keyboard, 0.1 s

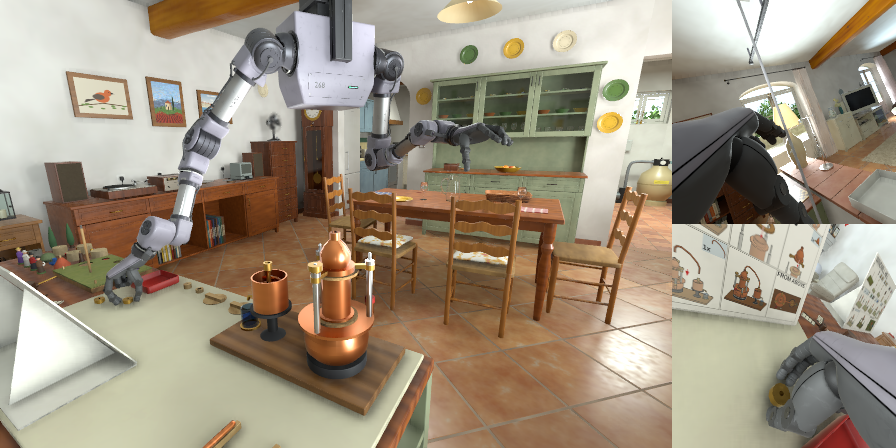R -622 440 878, 0 100 0, -97 0 -23, 35, tips 15 21 124, 23 72 125, 5 72 125, -11 40 66, -27 37 60. L 406 41 923, 9 71 -70, -47 65 59, 96, tips 15 12 123, 26 -105 124, 5 -106 125, -16 -106 122, -40 -102 103. Base. Camera 467, 0 25 97, 100 1 0

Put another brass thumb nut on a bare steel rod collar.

R> x4 thumb 0 3 0 index 0 -3 0 middle 0 -4 0
